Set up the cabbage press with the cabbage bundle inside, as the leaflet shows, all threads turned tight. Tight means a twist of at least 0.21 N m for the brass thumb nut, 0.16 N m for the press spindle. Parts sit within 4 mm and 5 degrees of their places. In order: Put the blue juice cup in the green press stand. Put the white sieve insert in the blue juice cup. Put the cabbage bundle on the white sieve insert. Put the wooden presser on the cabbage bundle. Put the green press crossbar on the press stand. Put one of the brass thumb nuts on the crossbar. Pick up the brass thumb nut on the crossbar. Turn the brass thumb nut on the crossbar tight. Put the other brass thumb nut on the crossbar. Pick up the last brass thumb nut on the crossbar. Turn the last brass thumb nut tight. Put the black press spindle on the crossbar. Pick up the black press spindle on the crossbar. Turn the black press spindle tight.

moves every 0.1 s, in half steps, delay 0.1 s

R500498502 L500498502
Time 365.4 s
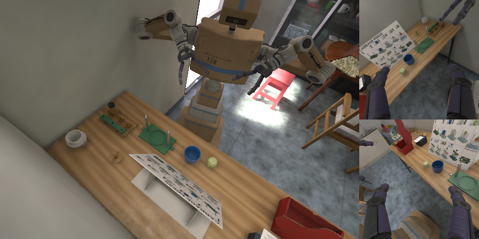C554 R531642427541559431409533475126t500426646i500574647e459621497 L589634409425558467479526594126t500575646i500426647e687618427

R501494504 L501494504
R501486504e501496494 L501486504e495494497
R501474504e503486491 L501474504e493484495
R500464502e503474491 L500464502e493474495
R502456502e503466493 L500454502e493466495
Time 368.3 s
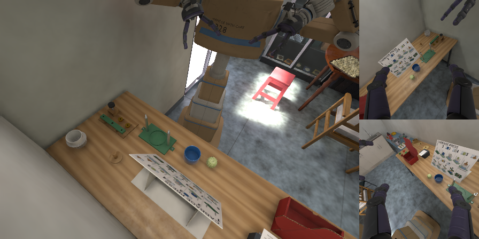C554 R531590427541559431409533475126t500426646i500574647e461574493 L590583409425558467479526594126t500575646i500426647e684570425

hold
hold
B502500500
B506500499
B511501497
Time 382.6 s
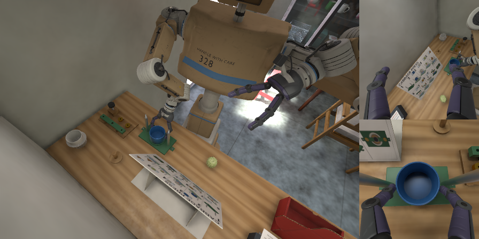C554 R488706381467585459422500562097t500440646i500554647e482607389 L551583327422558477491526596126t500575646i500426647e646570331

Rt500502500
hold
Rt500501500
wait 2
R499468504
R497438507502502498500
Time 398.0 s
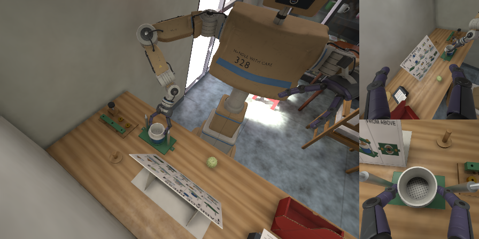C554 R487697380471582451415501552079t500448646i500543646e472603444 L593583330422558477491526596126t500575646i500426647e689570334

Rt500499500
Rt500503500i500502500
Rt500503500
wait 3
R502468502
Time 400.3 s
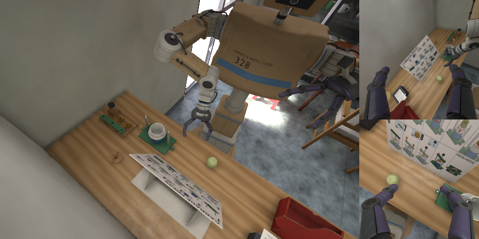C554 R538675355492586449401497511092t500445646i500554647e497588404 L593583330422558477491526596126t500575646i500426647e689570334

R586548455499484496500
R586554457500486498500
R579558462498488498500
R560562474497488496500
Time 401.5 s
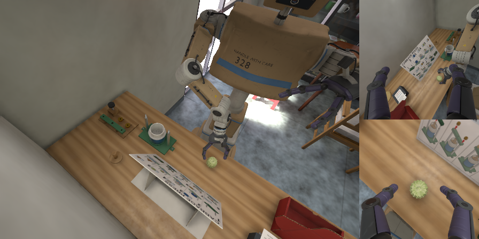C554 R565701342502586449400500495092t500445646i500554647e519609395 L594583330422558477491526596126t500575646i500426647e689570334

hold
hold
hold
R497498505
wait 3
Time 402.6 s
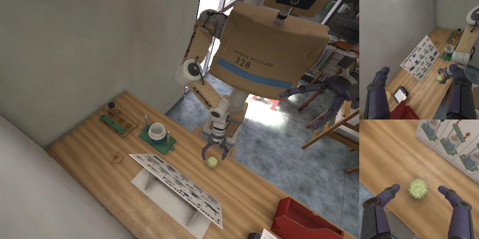C554 R564705343502586449400500495081t500451646i500549647e520611395 L594583330422558477491526596126t500575646i500426647e689570334

R499538504t500501500
R499528504t500503500i500496500
Rt500504500
R500502502t500504500
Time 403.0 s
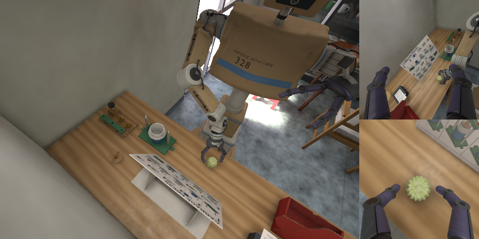C554 R564713343503586449400500494077t500451646i500545647e522616397 L594583330422558477491526596126t500575646i500426647e689570334

R498498502t500499500i500499500
Rt500503500i500491499
Rt500504500i500494500
Rt500511500i500488500
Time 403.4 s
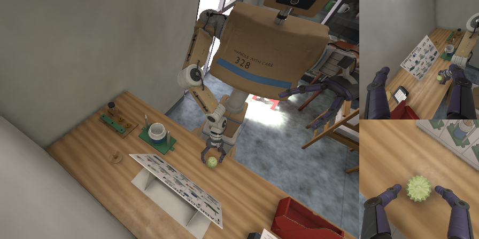C554 R564714342503586449400500494069t500454646i500540646e522617397 L594583330422558477491526596126t500575646i500426647e689570334

Rt500512500i500488500
Rt500512500i500490500
Rt500506500i500495500
Rt500505500i500496500
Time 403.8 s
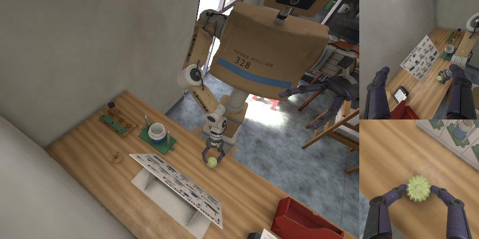C554 R564714342503586449400500494047t500467646i500531647e522617397 L594583330422558477491526596126t500575646i500426647e689570334

Rt500502500i500498500
Rt500505499i500493499
Rt500505499
hold
Rt500505499i500493498
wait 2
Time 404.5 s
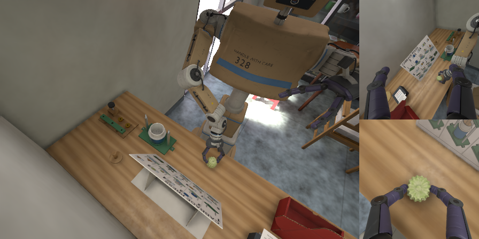C554 R564714342503586449400500494043t500469646i500529647e522617397 L594583330422558477491526596126t500575646i500426647e689570334

R493470507500502500500i500494499
R484444513500506500500
R456440530500508500500
R429450548500512502500
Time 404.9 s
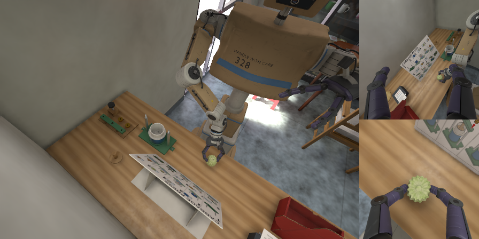C554 R563709343503586449400500496042t500469646i500528646e519614396 L594583330422558477491526596126t500575646i500426647e689570334

R413458561502514502500t500505499
R410462566502514502500
R412464570502512502500
R413464573502514502500
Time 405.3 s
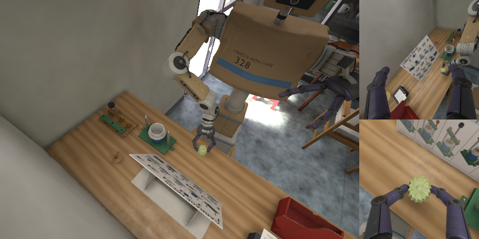C554 R547700354498586450400500505041t500470646i500528646e503606402 L593583330422558477491526596126t500575646i500426647e689570334

R413464573502516502500
R414462569500516502500
R414460567500516502500
R411458564500518500500
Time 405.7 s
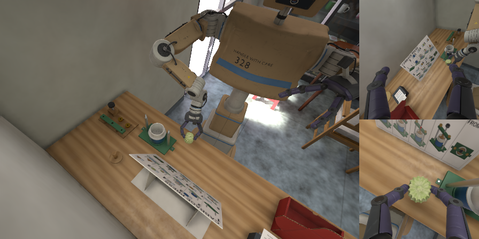C554 R529693369492587451401499515041t500470646i500528646e488600413 L593583330422558477491526596126t500575646i500426647e689570334

R408458554500520500500
R406458542500522500500
R401460525500522500500e459476594
R394462510498524500500
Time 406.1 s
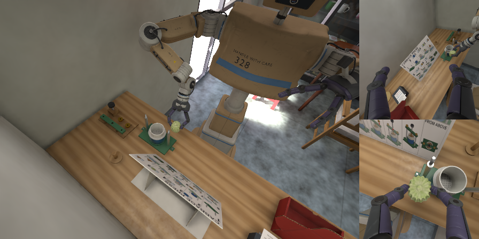C554 R510684380485587452404499528041t500470646i500528646e475593431 L593583331422558477491526596126t500575646i500426647e689570334

R402474496498522500500
R420484485498518498500
R449504486500512500500
R481516493
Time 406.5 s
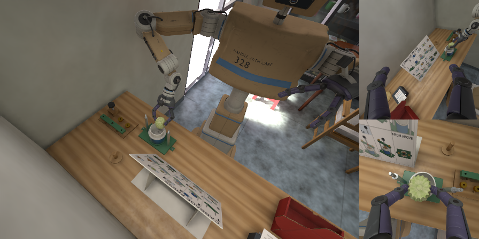C554 R489679379479586454409500542041t500470646i500528646e470590446 L593583331422558477491526596126t500575646i500426647e689570334

R498514500500502502500
R502504502
hold
R502498502498500500500
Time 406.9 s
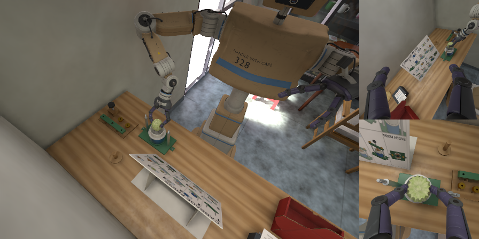C554 R486682378477586455411500545041t500470646i500528646e470592446 L593583330422558477491526596126t500575646i500426647e689570334

hold
hold
hold
hold
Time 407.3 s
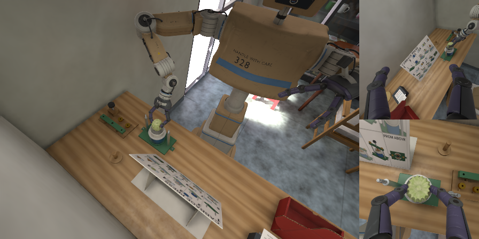C554 R486682378477586454411500545041t500470646i500528646e470592446 L593583331422558477491526596126t500575646i500426647e689570334

hold
R506496501
hold
hold
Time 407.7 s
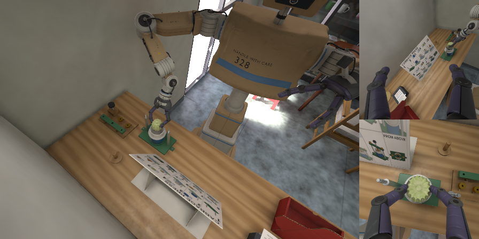C554 R487682378477586454411500545041t500470646i500528646e470592446 L593583330422558477491526596126t500575646i500426647e689570334

hold
R500510502
R500522500
R500528500
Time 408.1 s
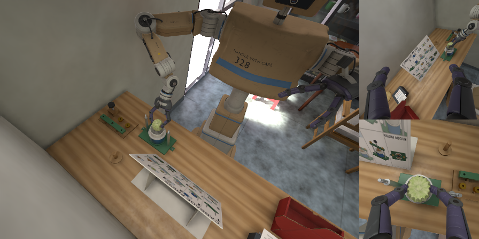C554 R487683378477586454411500545041t500470646i500528646e470592446 L593583330422558477491526596126t500575646i500426647e689570334

R500524502
R500518502
R503512504
R502504502
